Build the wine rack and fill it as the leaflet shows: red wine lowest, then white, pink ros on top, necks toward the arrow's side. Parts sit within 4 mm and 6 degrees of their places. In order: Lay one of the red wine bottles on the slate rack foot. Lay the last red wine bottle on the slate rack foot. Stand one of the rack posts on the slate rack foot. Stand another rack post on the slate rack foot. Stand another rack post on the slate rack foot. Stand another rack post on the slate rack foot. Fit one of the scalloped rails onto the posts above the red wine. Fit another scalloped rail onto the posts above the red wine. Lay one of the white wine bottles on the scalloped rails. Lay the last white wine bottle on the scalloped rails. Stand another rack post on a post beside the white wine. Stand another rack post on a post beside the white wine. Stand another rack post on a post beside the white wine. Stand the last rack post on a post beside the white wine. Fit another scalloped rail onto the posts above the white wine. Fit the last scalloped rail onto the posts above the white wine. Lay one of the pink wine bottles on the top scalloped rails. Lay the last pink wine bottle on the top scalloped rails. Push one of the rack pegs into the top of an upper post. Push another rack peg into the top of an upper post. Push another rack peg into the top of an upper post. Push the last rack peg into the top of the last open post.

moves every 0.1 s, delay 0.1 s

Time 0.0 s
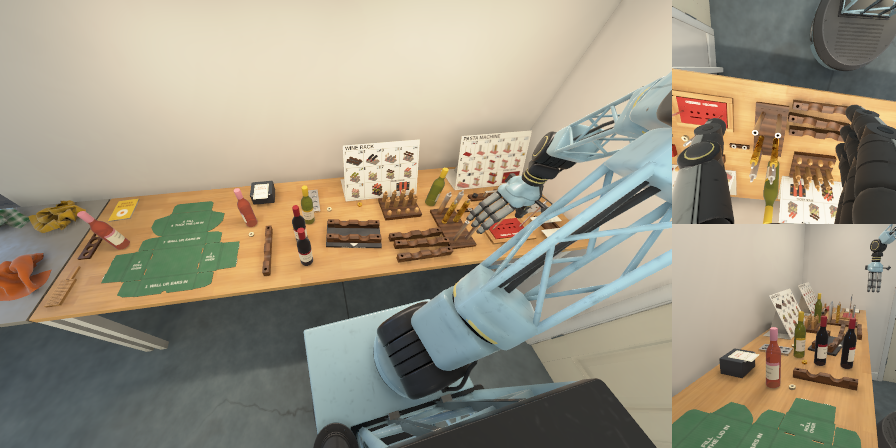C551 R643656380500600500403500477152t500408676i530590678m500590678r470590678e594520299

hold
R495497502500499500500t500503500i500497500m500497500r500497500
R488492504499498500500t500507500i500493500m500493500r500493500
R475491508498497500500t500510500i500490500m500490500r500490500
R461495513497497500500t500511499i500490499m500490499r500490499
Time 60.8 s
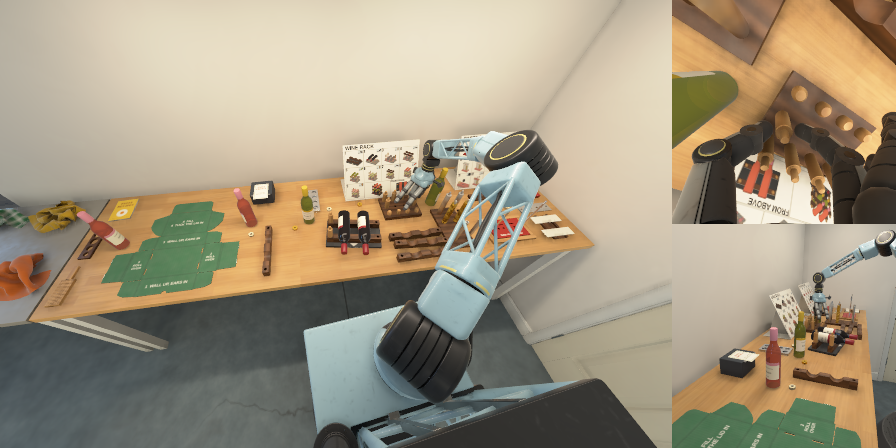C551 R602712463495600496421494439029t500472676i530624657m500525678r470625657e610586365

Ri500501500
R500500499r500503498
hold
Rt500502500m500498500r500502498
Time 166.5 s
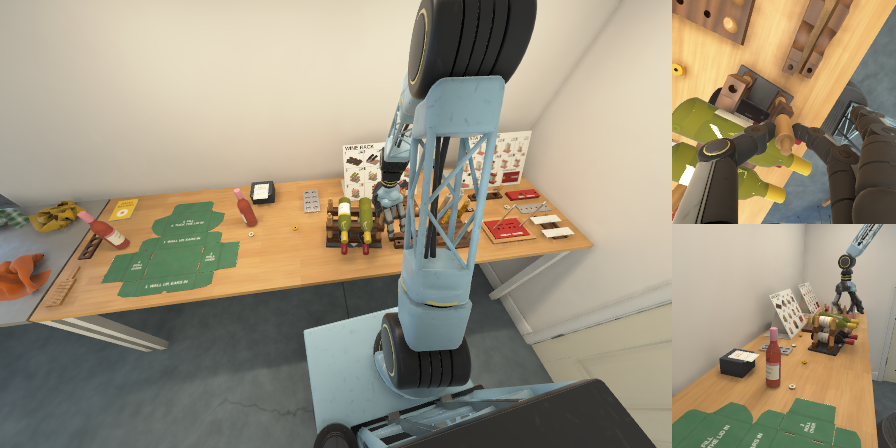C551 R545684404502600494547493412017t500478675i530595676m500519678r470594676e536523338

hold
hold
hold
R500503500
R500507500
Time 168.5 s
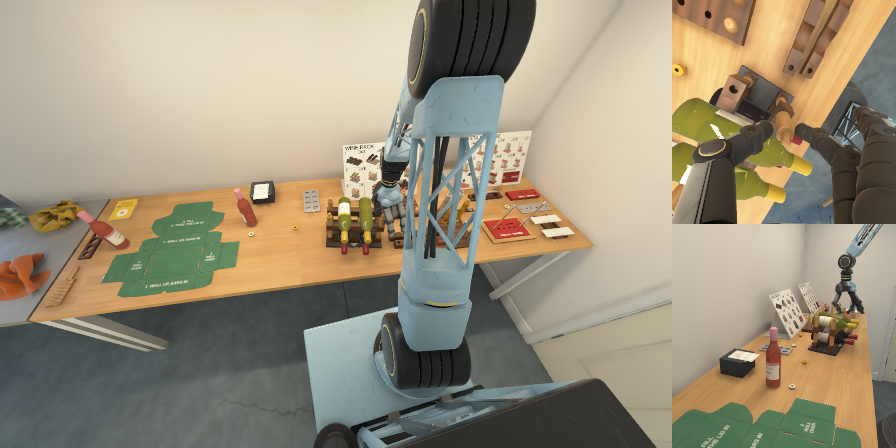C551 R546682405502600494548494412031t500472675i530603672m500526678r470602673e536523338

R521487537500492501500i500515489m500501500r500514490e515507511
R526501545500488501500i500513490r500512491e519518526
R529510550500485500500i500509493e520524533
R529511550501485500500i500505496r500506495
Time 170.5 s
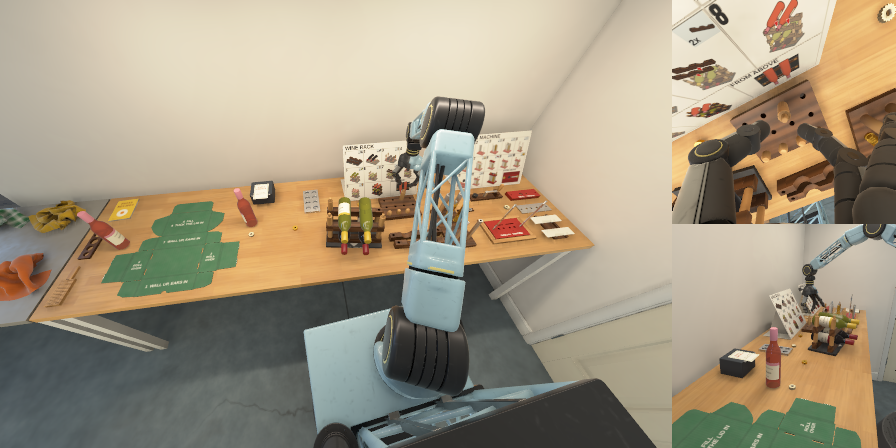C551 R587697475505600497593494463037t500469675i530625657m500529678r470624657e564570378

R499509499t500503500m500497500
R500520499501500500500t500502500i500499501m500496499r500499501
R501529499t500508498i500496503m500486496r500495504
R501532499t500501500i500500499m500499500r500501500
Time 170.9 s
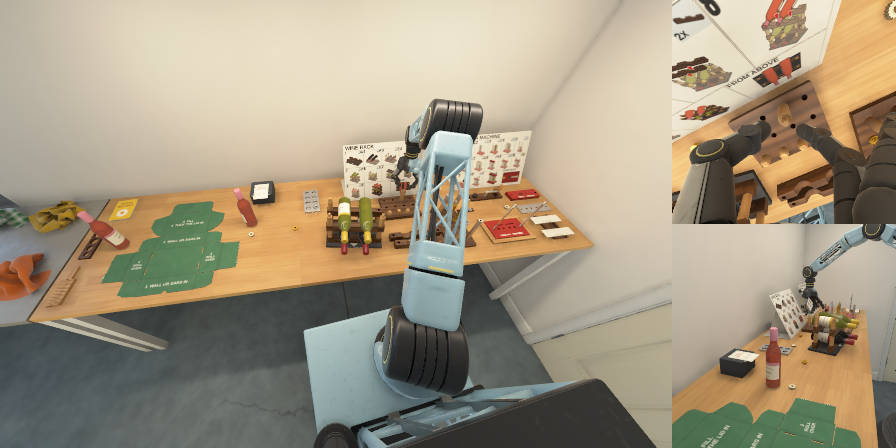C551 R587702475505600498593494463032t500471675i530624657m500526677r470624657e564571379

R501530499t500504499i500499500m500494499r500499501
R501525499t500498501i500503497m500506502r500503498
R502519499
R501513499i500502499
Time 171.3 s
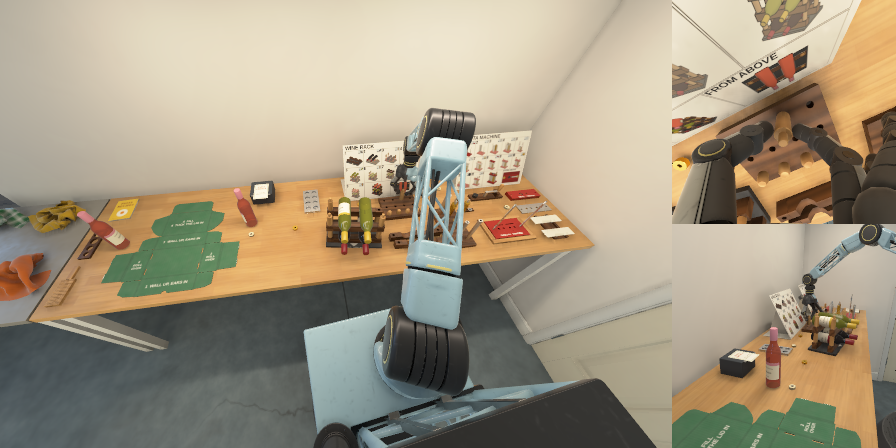C551 R587714474505600498593494463026t500473675i530623657m500522677r470624657e565578382

R500507499
R500502500
hold
hold
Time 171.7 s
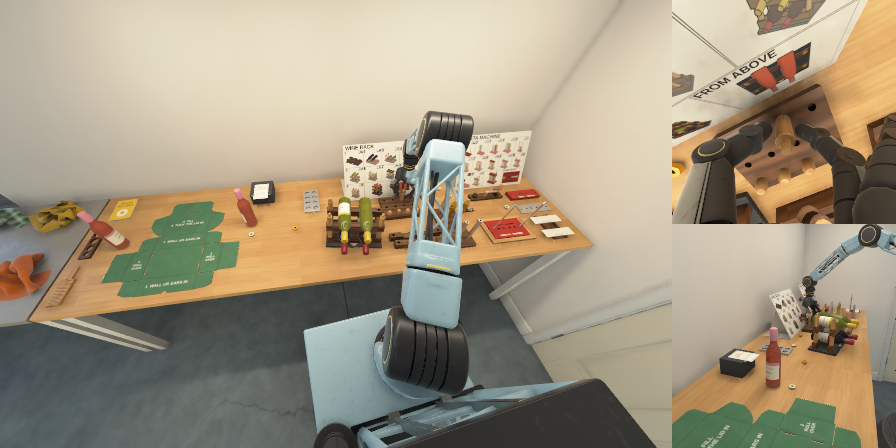C551 R587716474505600498593494463030t500472676i530625657m500526678r470625657e565580383

Rt500501500m500499500
Rt500504500m500496500
hold
Rt500504500m500496500
Rt500504500m500496500
Rt500504500m500496500
Rt500499500m500501500
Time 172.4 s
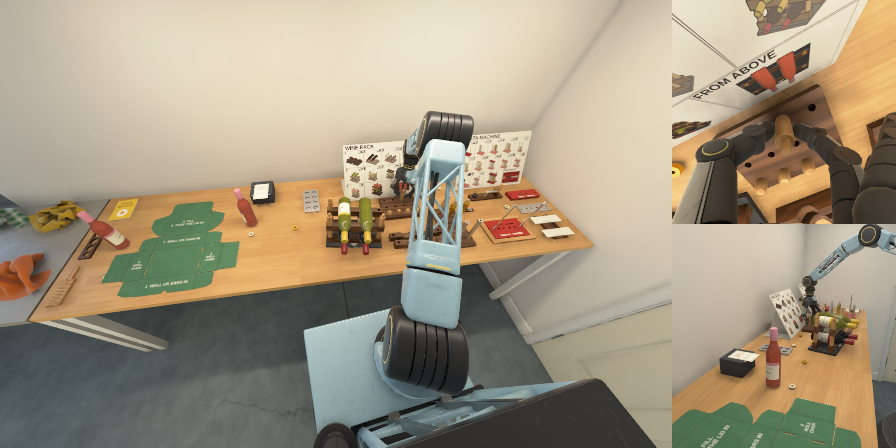C551 R588716474505600498593494462021t500476676i530625657m500521678r470625657e565580383

Rt500509497i500498502m500485495r500498502
Rt500519492i500494505m500471486r500494505
Rt500525489i500492507m500463481r500491508
Rt500523490i500492506m500466483r500492507
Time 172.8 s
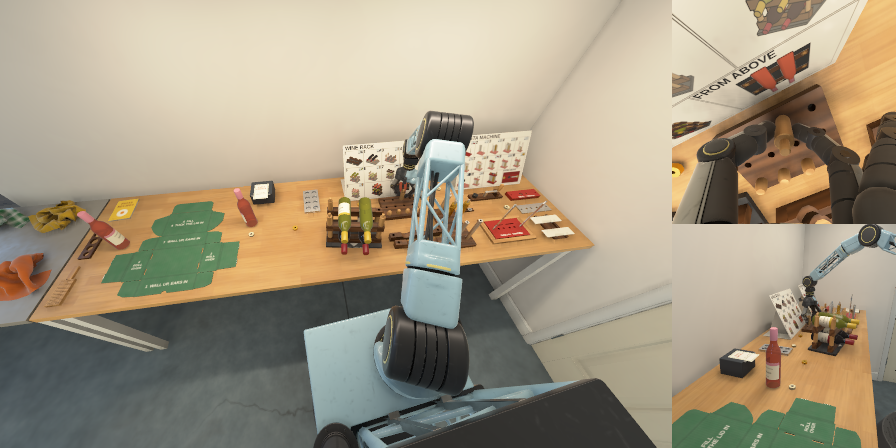C551 R587716474505600498593494462017t500478675i530622660m500519677r470621660e565580383

Ri500492506r500492506
Rt500522491i500492506m500467484r500492506
Rt500521491i500492505m500468485r500493505
Ri500492505
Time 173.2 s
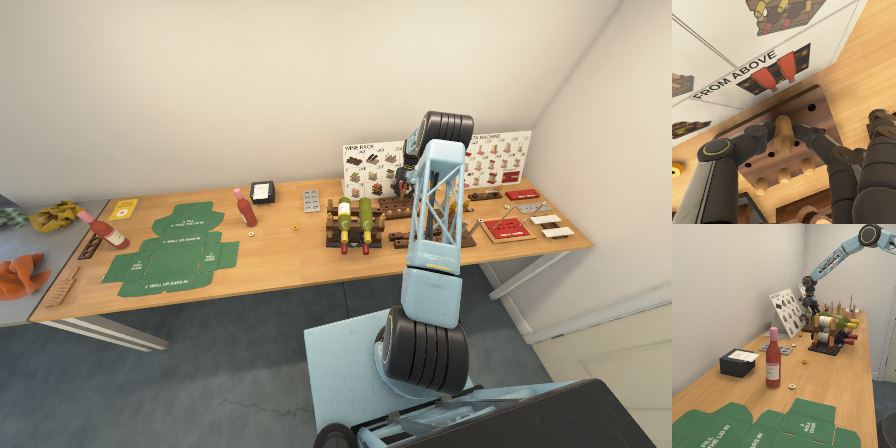C551 R587716474505600498593494462017t500479675i530612667m500519677r470609669e565580383

R500498500i500492505m500469485
R500490500t500520492i500492505
R499480498e501486494
R493471492500502500500e498475489
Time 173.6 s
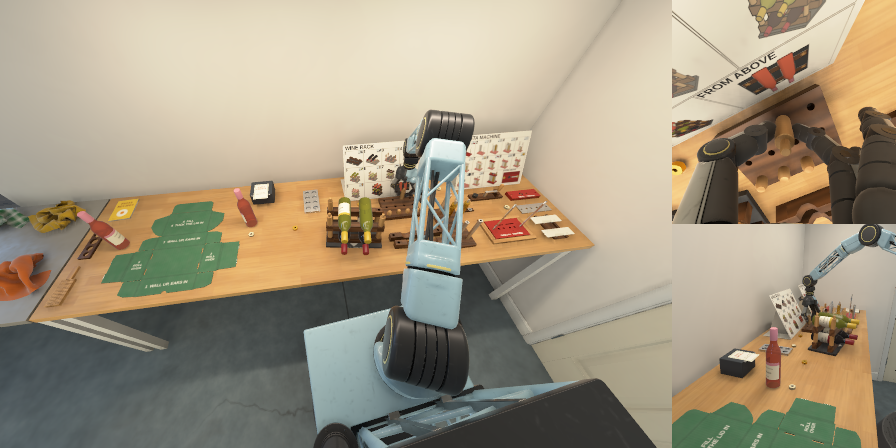C551 R587714474505600498593494462017t500479675i530602673m500519677r470606671e565579383

R486467483500504500500e492466485
R476466474500506500500e484458480
R470466466500509500500m500470486e480454477
R468467462499510500500
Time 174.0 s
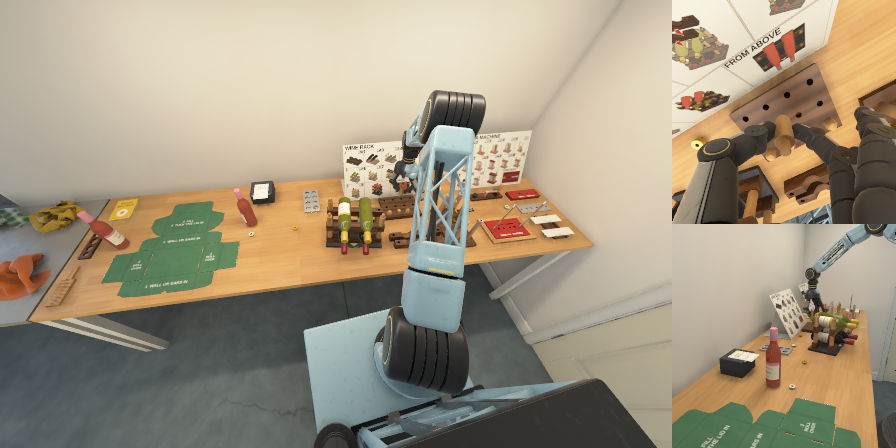C551 R581701466505600499590495457017t500479675i530600675m500519677r470606671e562566377

R467467461499511501500
R466468461499511501500
R466468461499511501500
R466468461499511500500
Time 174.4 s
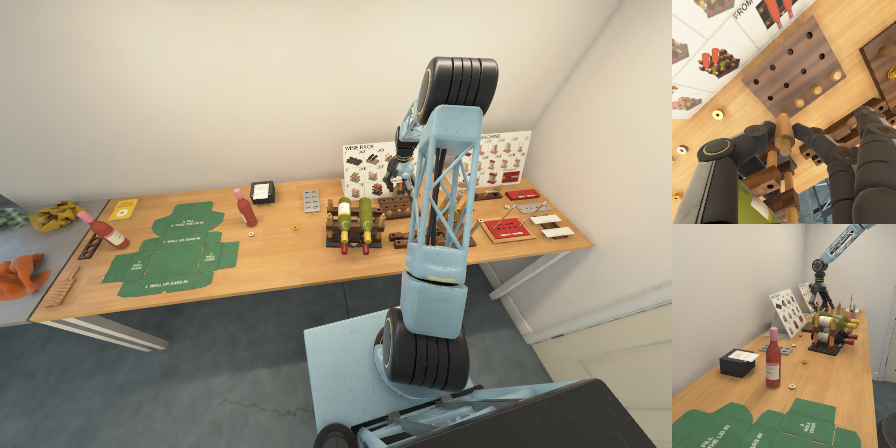C551 R567688450504600498582495443017t500479675i530600675m500519677r470606671e552547365

R467468462499511500500
R466468462498510500500e482468465
R468471463498510501500
R473484469499507501500
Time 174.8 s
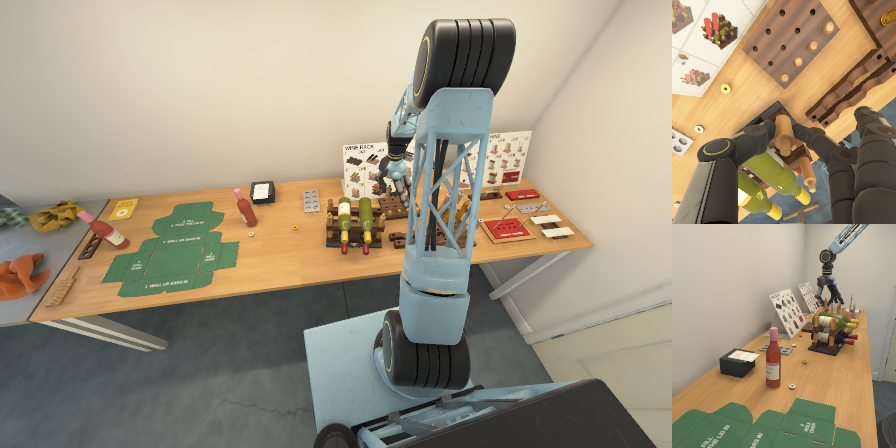C551 R554675435504600497573495432017t500479675i530600675m500519677r470606671e543532351

R480500477499504500500
R488513488
R496517496
R500511500499500501500
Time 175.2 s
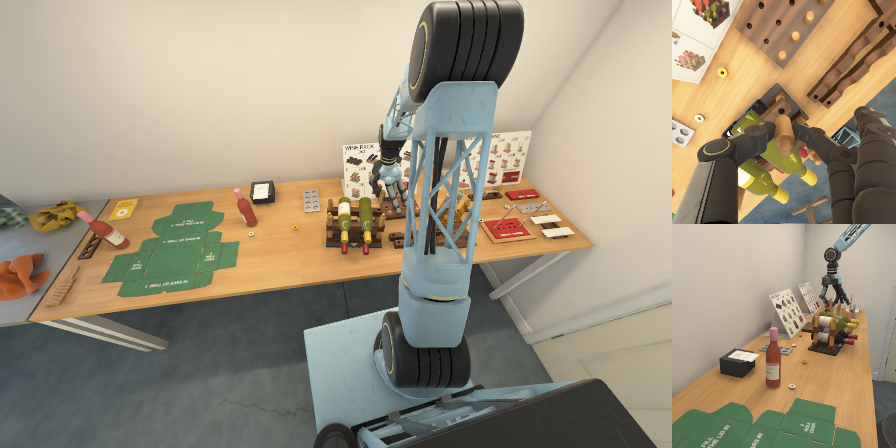C551 R546675427504600496569495428017t500479675i530600675m500519677r470606671e539527344

R500504500
hold
hold
hold
hold
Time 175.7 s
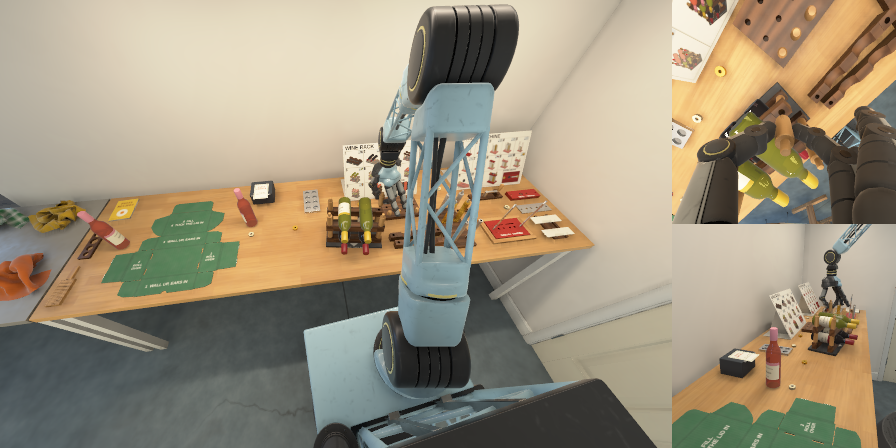C551 R546677427503600495569495428017t500479675i530600675m500519677r470606671e539528346

hold
R500506500501500500500
R499512500
R499514500
R500511500
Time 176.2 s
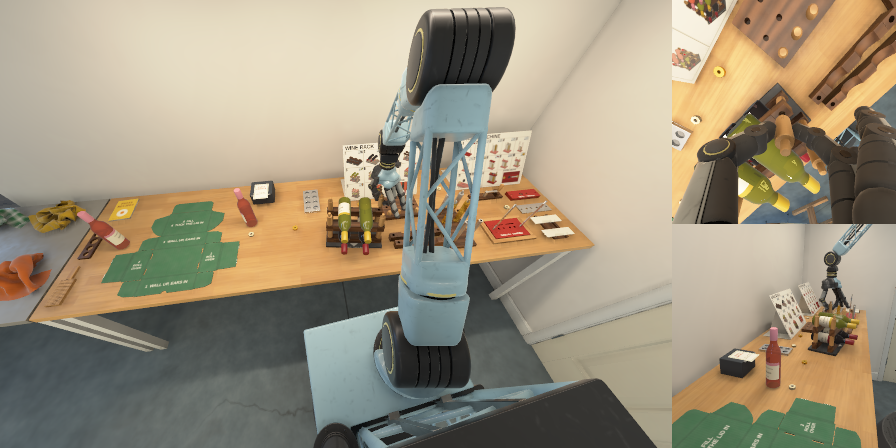C551 R546680427503600496569495428017t500479675i530600675m500519677r470606671e539529347

R500509499
R500507499
hold
R500501500
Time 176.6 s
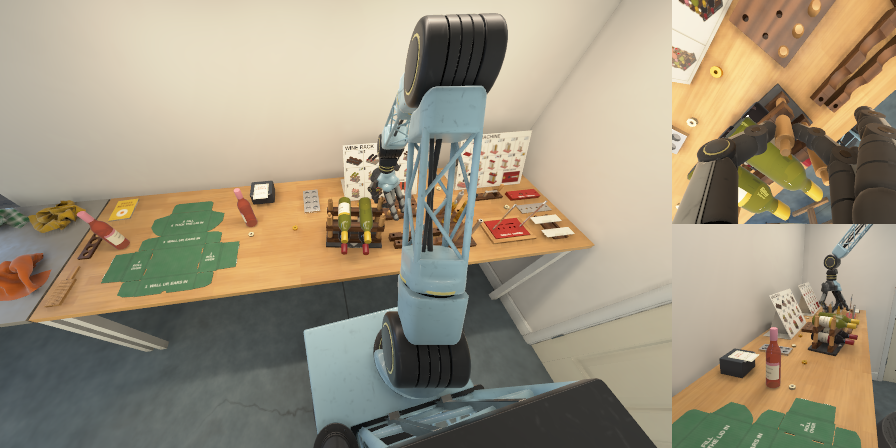C551 R546684426503600496569495428017t500479675i530600675m500519677r470606671e539531350

hold
hold
R500503500
R500507500
R500508500
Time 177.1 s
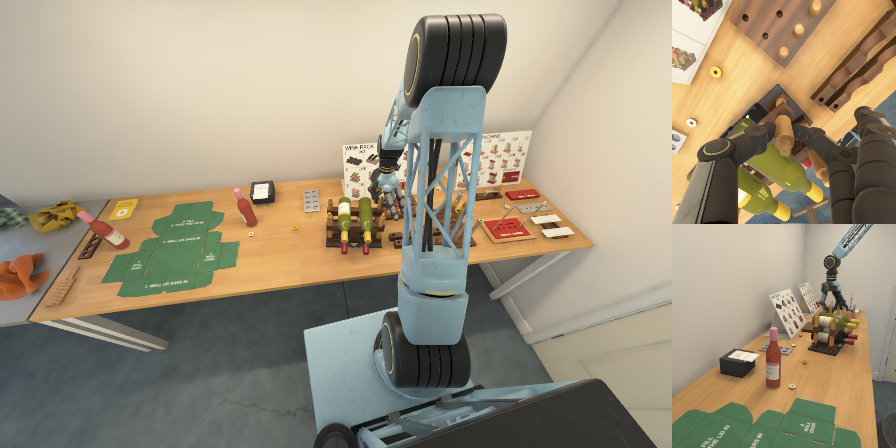C551 R546684427503600496569495428017t500479675i530600675m500519677r470606671e539531350

R500507500
hold
hold
R500501500
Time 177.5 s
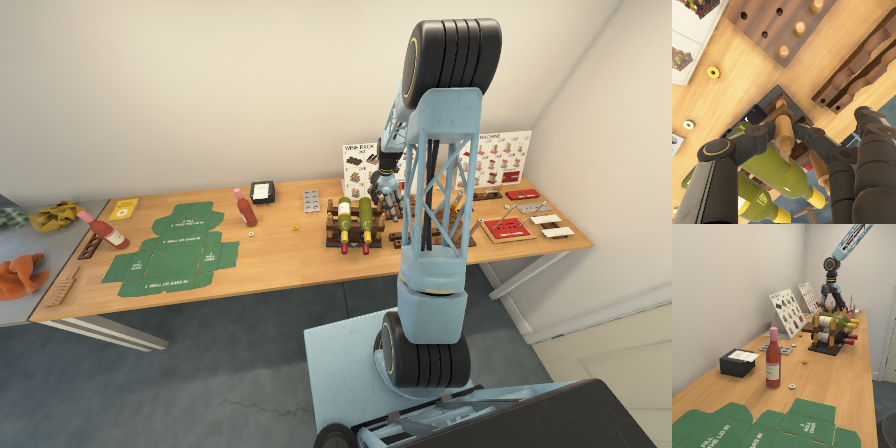C551 R546687427503600496569495428017t500479675i530600675m500519677r470606671e539532352

hold
Rt500515494m500477490r500501499
Rt500505498m500492497
R500500500t500499500m500500501r500501500
Rm500501500
Rt500499500
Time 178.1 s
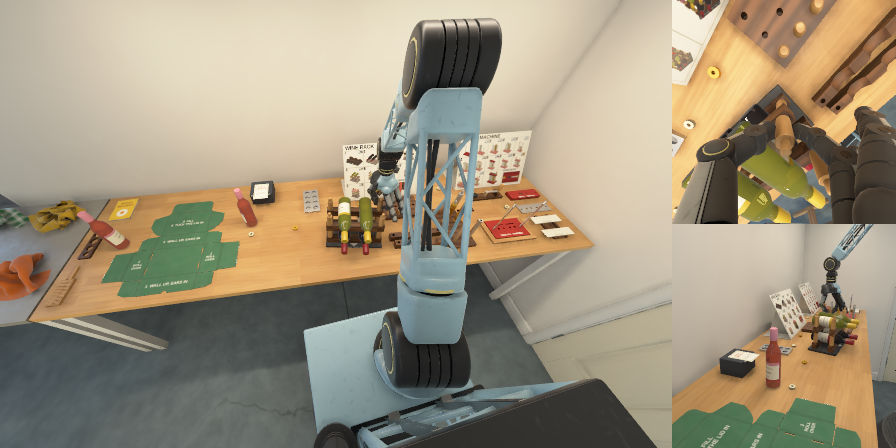C551 R546687427503600496569495428020t500477675i530600675m500521678r470604673e539532352

Rt500499500m500500499
R500499500t500497500m500502500r500499501
R500492500t500496500m500503500
R500484500r500499501
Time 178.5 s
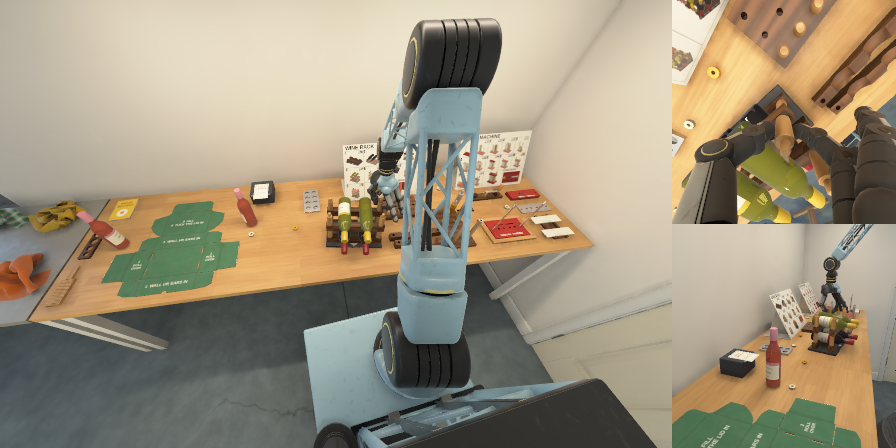C551 R546687427503600496569495428024t500475675i530600675m500522677r470606671e539532351

R500477500t500498500i500509494m500502500r500507495
R500475500i500514491m500502500r500513491e502488486
R500478500i500515490r500510493e502490488
R500485500t500499500i500516489r500514489e501493491
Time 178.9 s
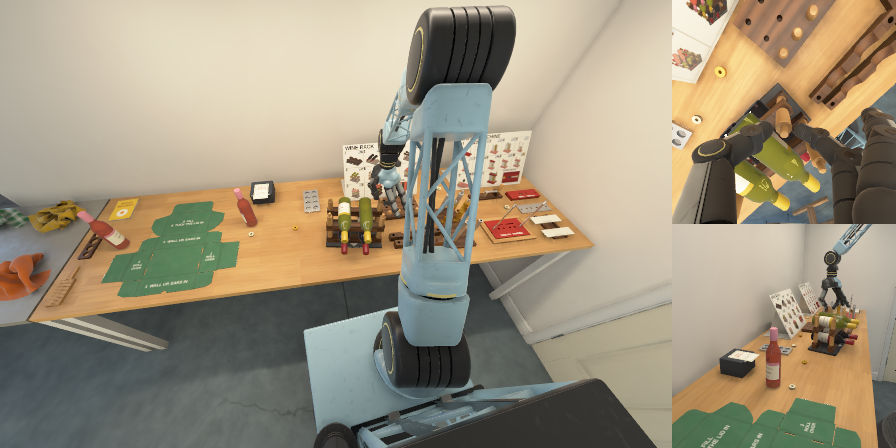C551 R546678427503600496569495428029t500473675i530609669m500525678r470611668e539529347

R500492500i500512491r500509492e500497496
Rt500499501i500509493r500508493e500499499
hold
Rr500503497
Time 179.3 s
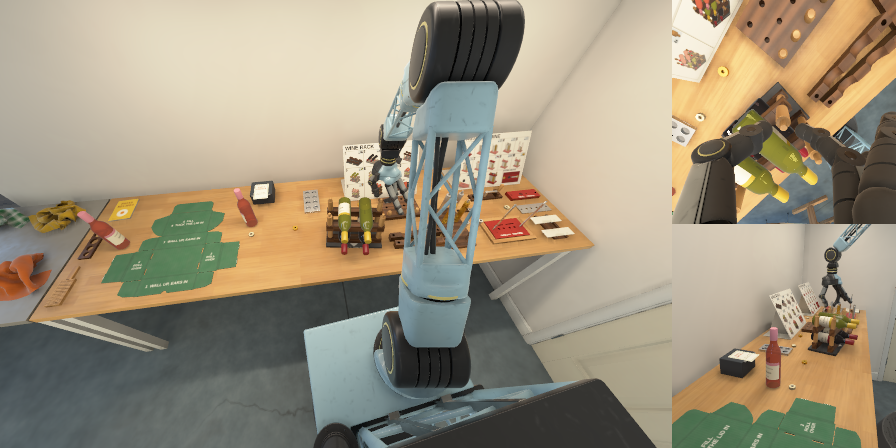C551 R546675427503600496569495428030t500472676i530624658m500526678r470619662e539527345

Rm500501500r500504496
Rt500491503i500496503m500510503r500499500
Rt500470506i500488509m500530506r500490506
Rt500449504i500476516m500545504r500479513
Rt500444497i500480512m500554497r500482510
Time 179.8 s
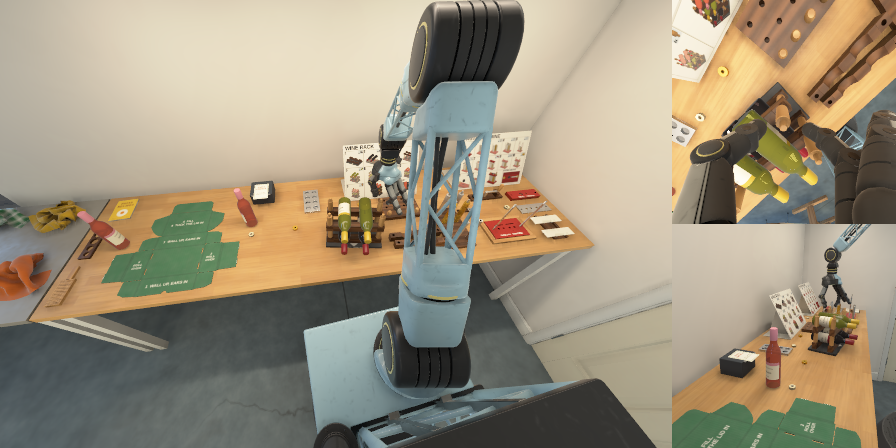C551 R546675427503600496569495428063t500457681i530613667m500543683r470610669e539527345

Rt500461495i500488506r500489505
Ri500498500m500522495r500499500
Rt500489496
Rr500505496
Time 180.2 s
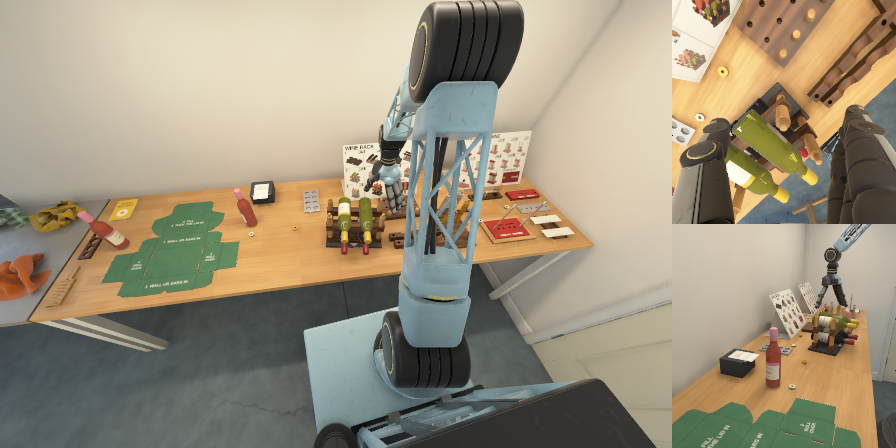C551 R546675427503600496569495428152t500412678i530591680m500589679r470590680e539527345

R501499500t500498498i500498498m500499500r500499498
R505495500500501500500t500504499i500495498m500495500r500496498
R511492499500502499500t500508500i500491498m500491500r500492498
R522498497498507499500t500510500i500492498m500490500r500492498
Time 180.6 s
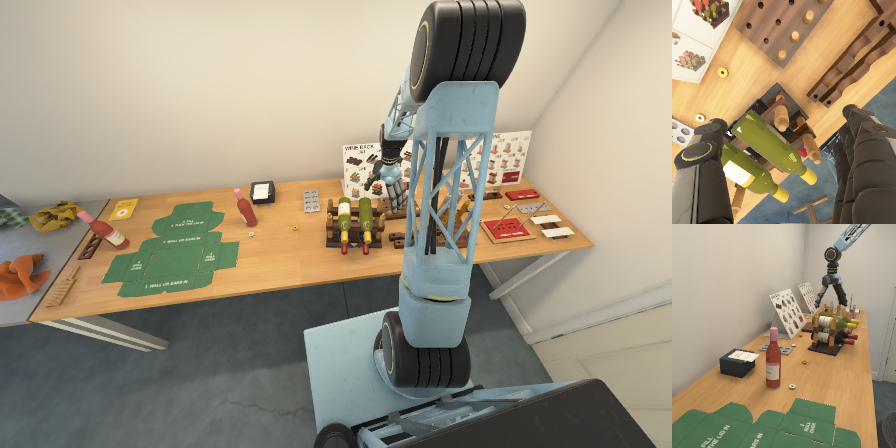C551 R547674427503600496568495427152t500411676i530585680m500586679r470585680e539527344

R533508496495512499500t500510500i500492499m500490500r500493499
R540516497493515499500t500509499i500491499m500490499r500492499
R541518497493516498500t500507499i500490499m500490499r500491499e513517520
R540516496494517497500t500506499i500489499m500490499r500490499
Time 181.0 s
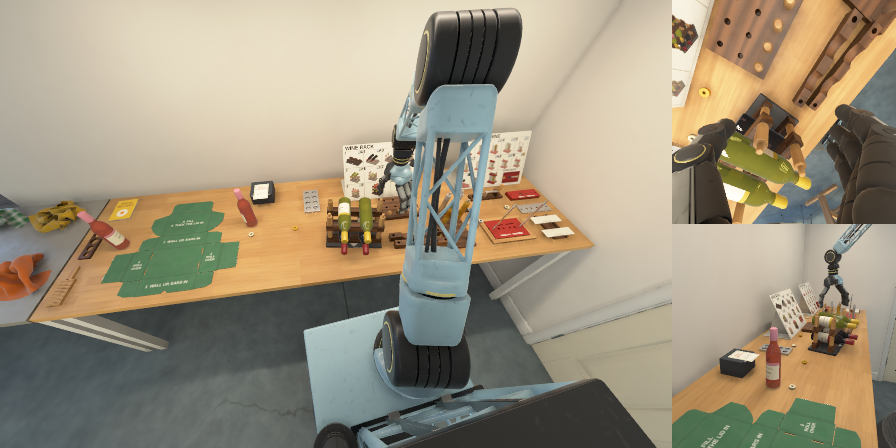C551 R561677425503599489555489417127t500423676i530574678m500573678r470575679e542529348

R541516495493517497500t500506500i500489500m500490500r500490500
R541516496493517496500t500507500i500489500m500489500r500489500
R541517497493516496500t500508500i500489500m500488500r500489500
R540517496494516495500t500509500i500489500m500488500r500488500
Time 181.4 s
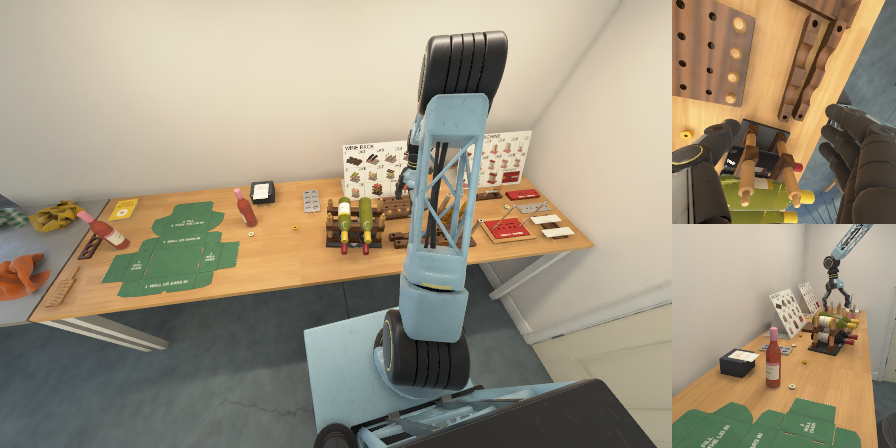C551 R577684423504598478533478408108t500429676i530561678m500560678r470562678e547537356

R538518495494515495500t500509500i500488500m500488500r500488500
R529522497496511496500t500510500i500488500m500488500r500488500e512522519
R520526498498506498500t500510500i500488500m500488500r500488500
R510524498499503499500t500510500i500488500m500488500r500488500
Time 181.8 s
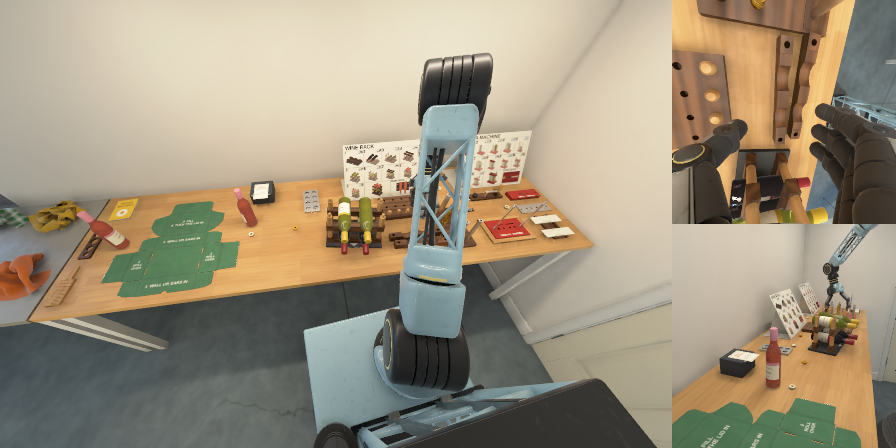C551 R591692422504595470514470406084t500439676i530547678m500546678r470548678e551546365

R503517500t500510500i500488500m500488500r500488500
R499509501t500510500i500488500m500488500r500488500
Rt500511500i500495500m500495500r500494500
R500500499t500512500i500496500m500495500r500495500
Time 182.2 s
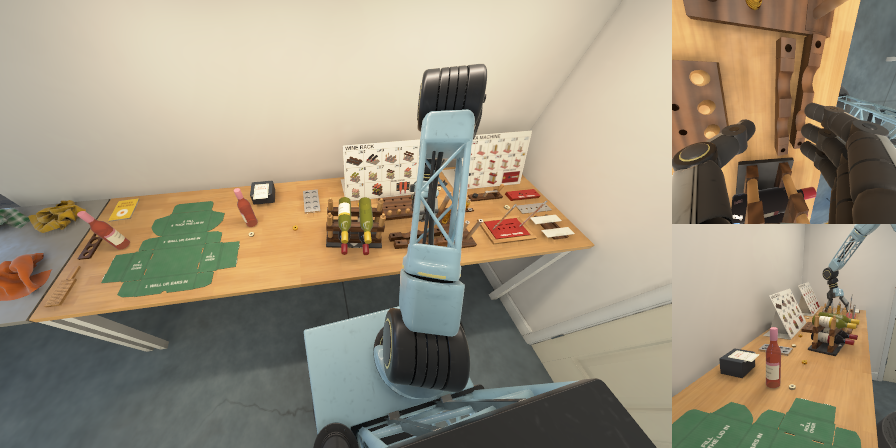C551 R593698422504595470512469406059t500450676i530534678m500532678r470534678e553552369

Rt500512500i500497500m500498500r500496500
Rt500512500
Rt500503499i500499500m500498500
Rt500511497i500493499m500494499r500493499
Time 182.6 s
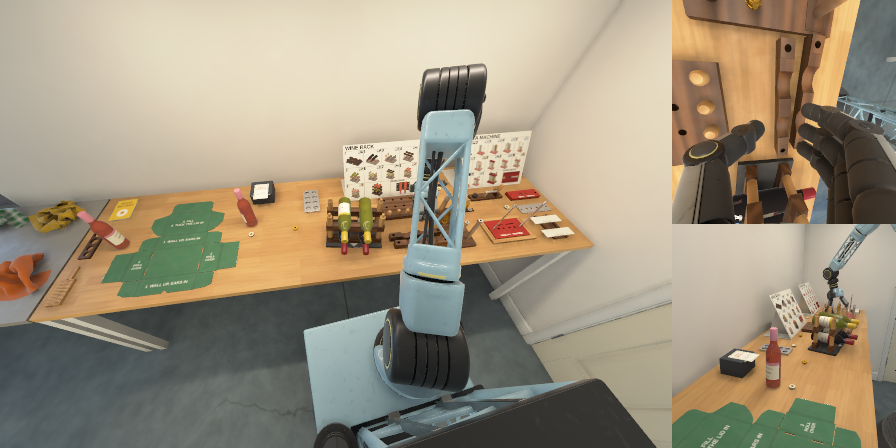C551 R593698421504595470512470406044t500463676i530530678m500530678r470530678e553551369

Rt500502500i500499500m500500501r500499500
Rt500504500m500501500r500501500
Rt500506499i500498500m500498499r500498499
Rt500502501i500502501m500501500r500502500
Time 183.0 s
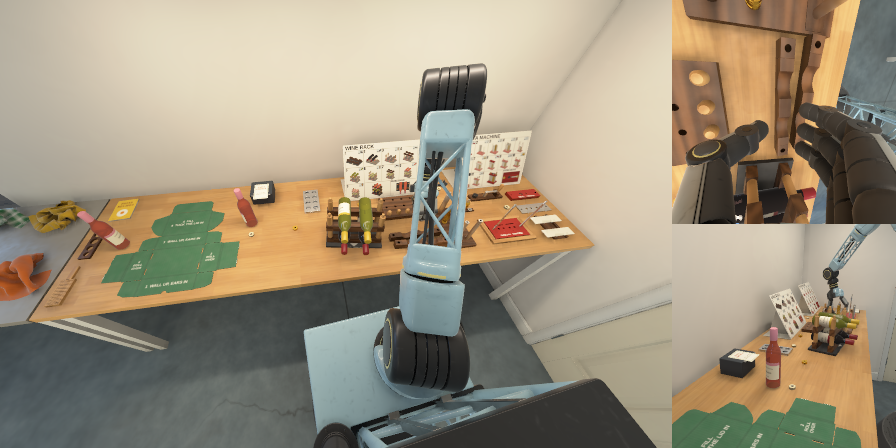C551 R593698421504595470512470406038t500467675i530528677m500528678r470528678e553551369

R500501500t500500501i500500501m500499501r500499501
R500508498t500498501m500501501r500501501
R500516495t500502500i500498500m500498500r500498500
R500521493500499500500t500502500i500499500m500500499r500499500
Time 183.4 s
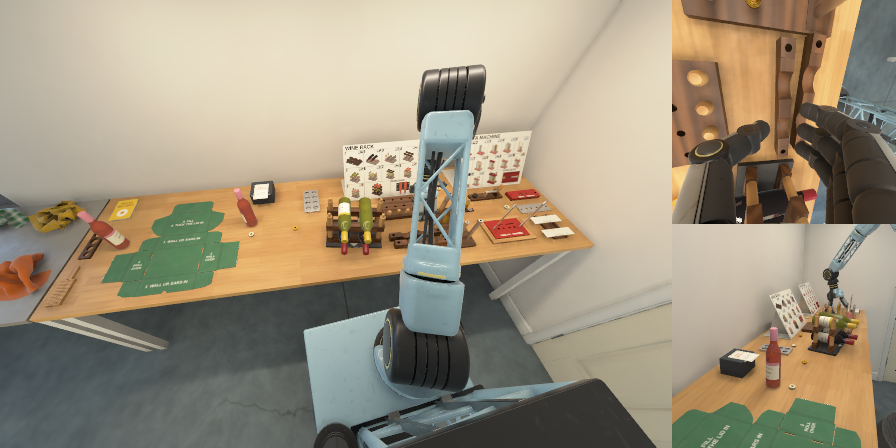C551 R593700421504595470512470406036t500469676i530528678m500528678r470528678e553552369

R500522493
R500522493m500501500
R501522493
R501522493
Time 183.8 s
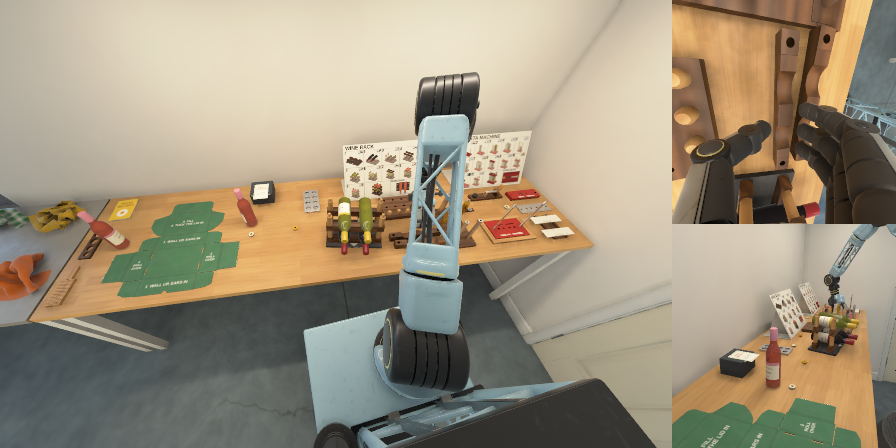C551 R593709418504595470513469406034t500470676i530527678m500528678r470527678e554556372

R501521493e506511506
R501522493e506511506
R501520493500500500500e505511506
R501517494
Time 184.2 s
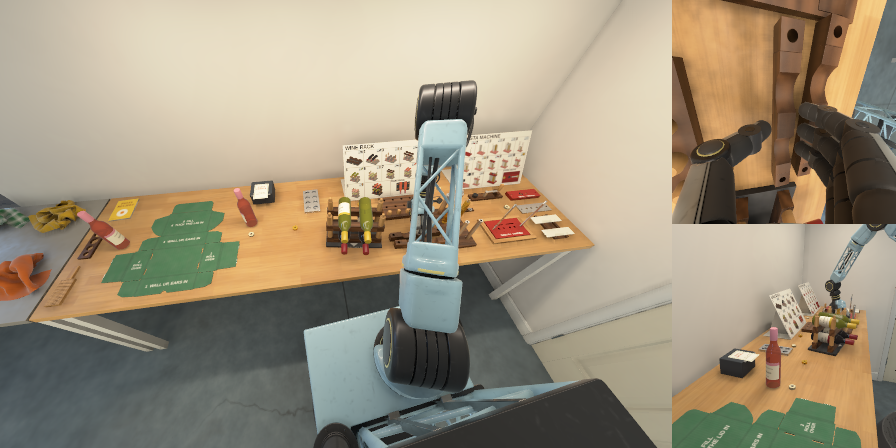C551 R594718415504595470513469406034t500470676i530527678m500528678r470527678e556560375

R500513495
hold
R500502499
hold
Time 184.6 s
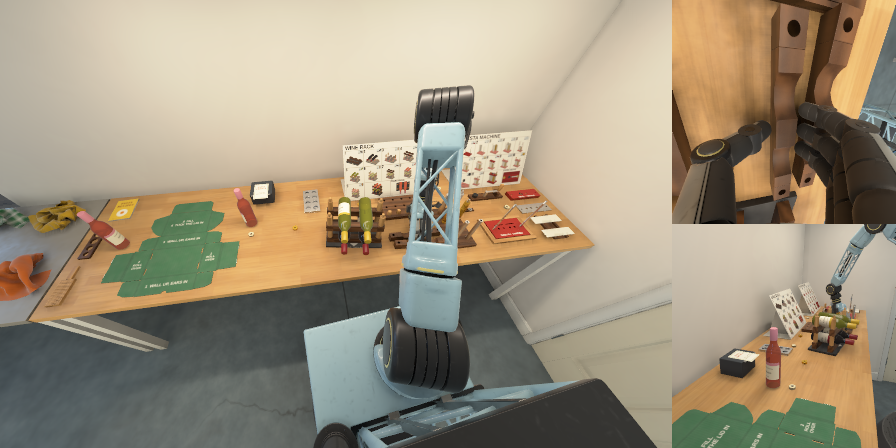C551 R594723414504595470513469406034t500470676i530527678m500527678r470527678e556563376

hold
Rt500502500i500498500m500499500r500498500
Rt500505500i500495500m500496500r500494500
Ri500495500
Rt500505500i500495500m500496500r500494500
Rt500499500i500495500m500496500r500499500
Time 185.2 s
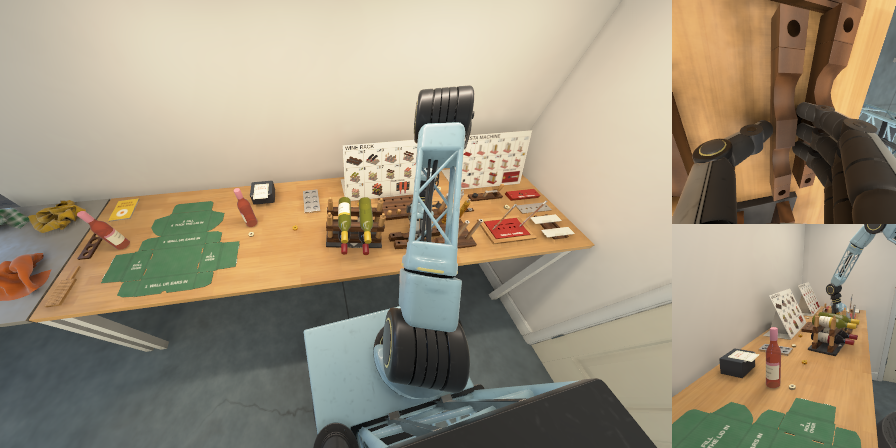C551 R594723414504595470513469406028t500473676i530524678m500525678r470523678e556563376

Rt500506498i500497499m500498499r500496499
Rt500517494i500492497m500493498r500491497
Rt500527489i500488495m500488496r500486495
Rt500528488i500487495m500487496r500485495
Ri500486495m500486495r500484494
Rt500526489m500487496r500485495
Rt500525489
hold
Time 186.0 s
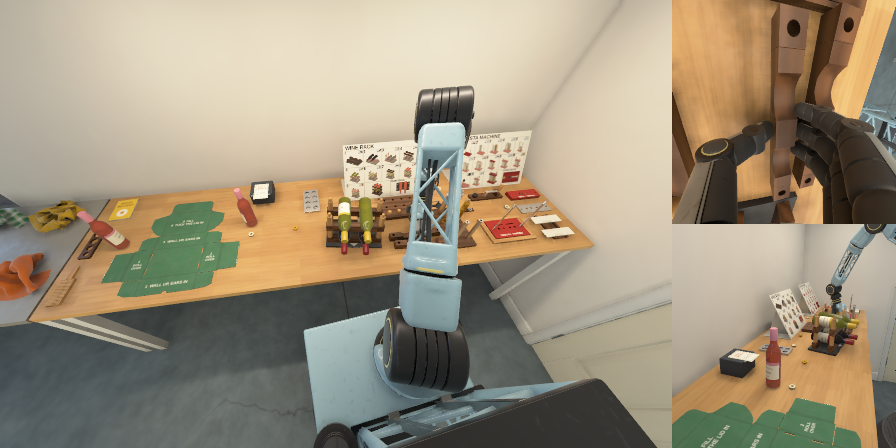C551 R594723414504595470513469406024t500476675i530521678m500523678r470521678e556563376

R500498500
R500490500t500524490i500487496m500488496r500486495
R500480500
R500473500
R499471500
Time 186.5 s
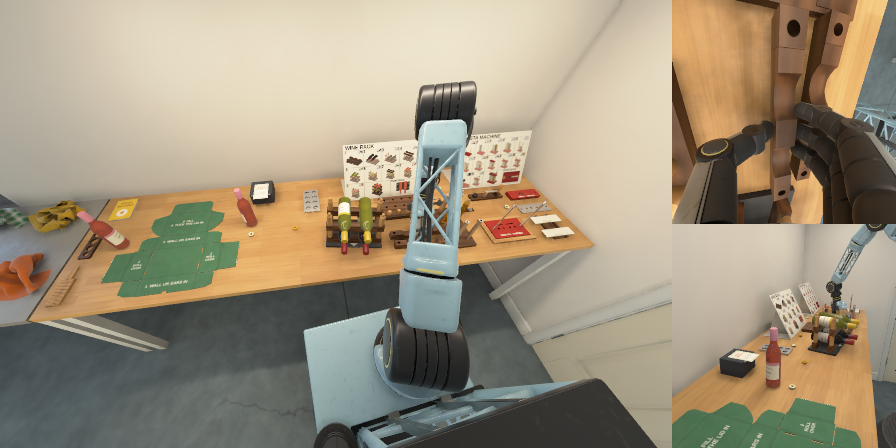C551 R594718414504595470513470406024t500476676i530521678m500523678r470521678e556561375

R498464501500498501500
R496457502500494502500e499471479
R492458502502488504500
R489466503503482505500
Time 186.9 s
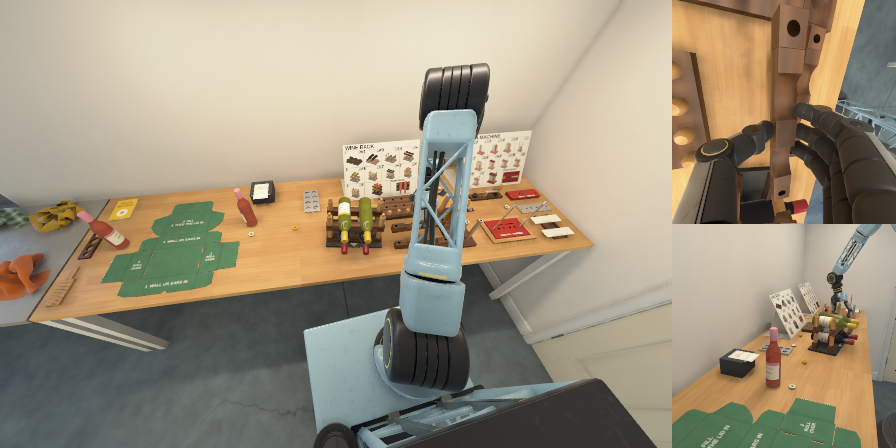C551 R593702414504596471519471406024t500476676i530521678m500523678r470521678e554551368

R487474503503479506500
R487478503503479506500
R488480503503479506500
R488480504503479506500
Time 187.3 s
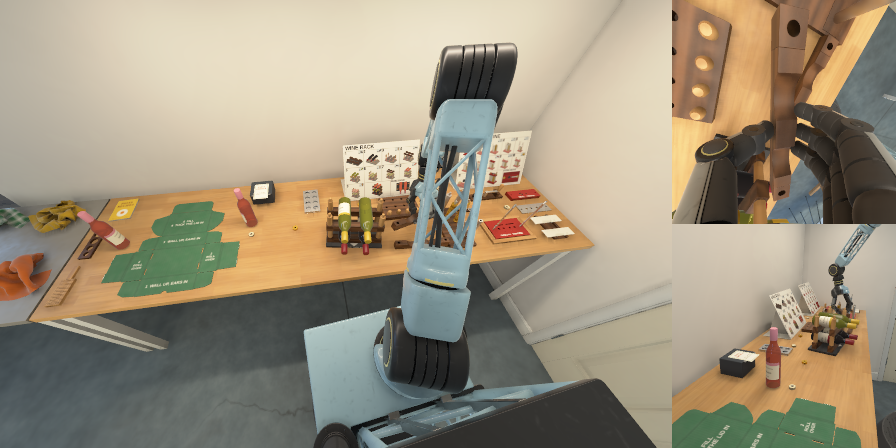C551 R587692415504597477547478415024t500476676i530521678m500523678r470521678e555541359

R487480503504478505500
R487480503504478505500
R487480503504479504500e506485481
R487481504503479504500
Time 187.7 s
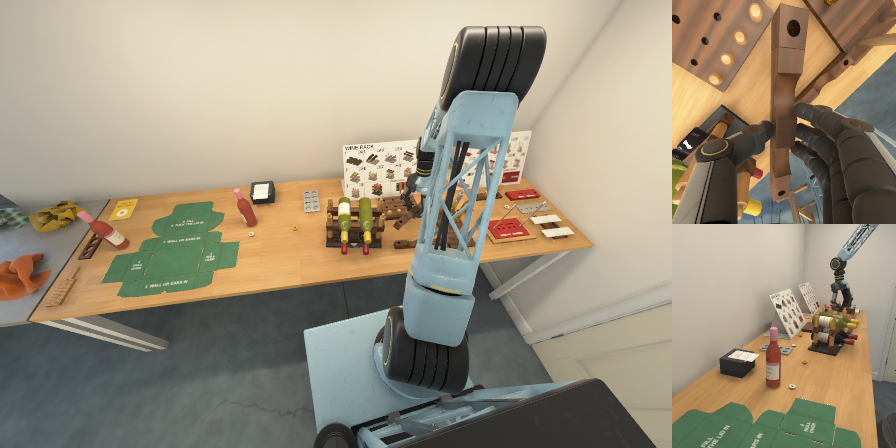C551 R582684417504599483573486433024t500476676i530521678m500523678r470521678e556534352

R486481504504478504500
R486481504504478503500
R486481503504479503500
R485482503503479503500
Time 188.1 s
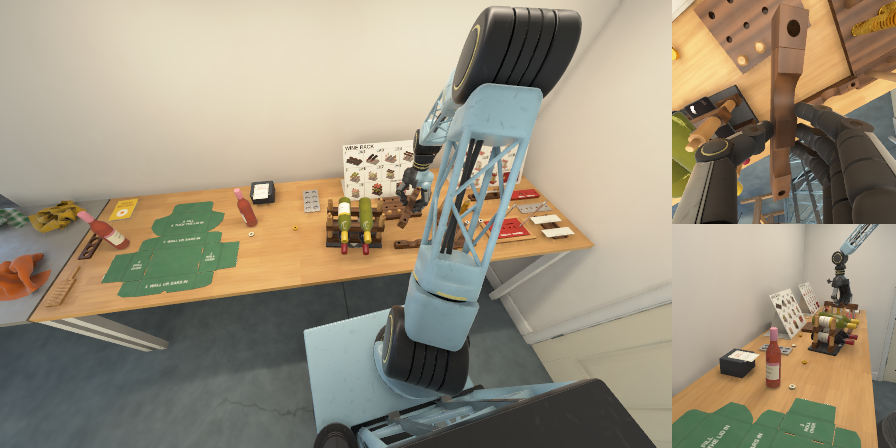C551 R576676419504599490591493458024t500476676i530521678m500523678r470521678e557529344

R485482504504478502500
R484483505504478502500
R483483504504478502500
R483485504504478501500
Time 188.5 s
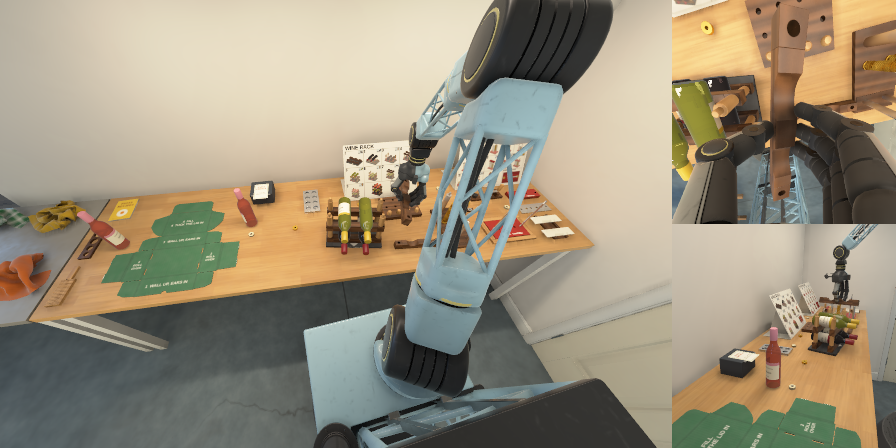C551 R570669421503600497599497488024t500476676i530521678m500523678r470521678e557524338

R483485505504478501500
R481486505504478500500e502494488
R480488506504478500500
R480489505504478500500
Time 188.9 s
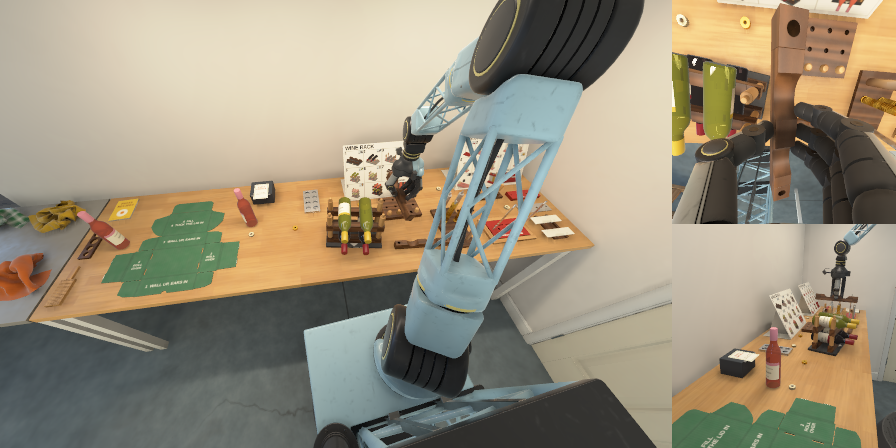C551 R563663423503600503598497520024t500476676i530521678m500523678r470521678e557521332

R479490505504478500500
R479490506504478499500
R480492506504479498500
R479494506504478498500
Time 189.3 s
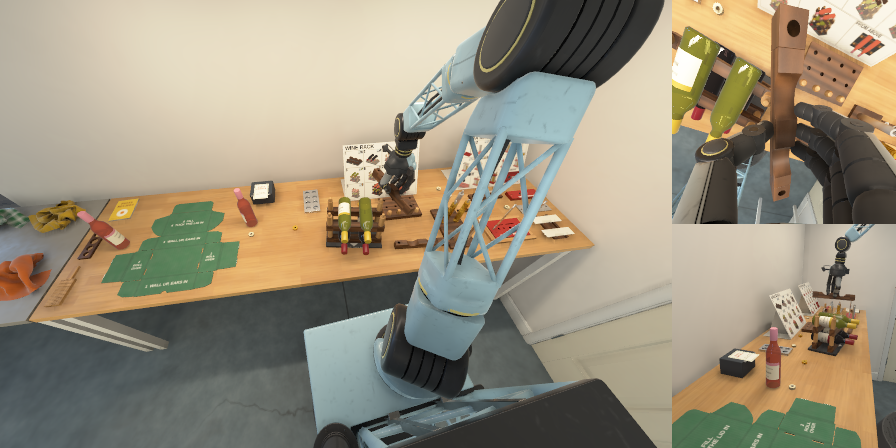C551 R554659425502600510587493549024t500476676i530521678m500523678r470521678e556518329

R478495506504478498500
R478495506504478498500
R478497506505479497500
R478498506505479497500
